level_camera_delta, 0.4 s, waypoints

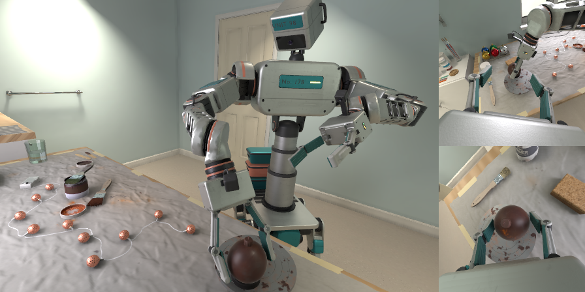R 67 348 361, 31 87 -38, -90 14 -41, 91. L 220 169 481, -73 39 -56, -45 35 82, 100. Camera 443, 1 28 96, 100 -3 0

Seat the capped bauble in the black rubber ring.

R499497502500500500519 L500500500
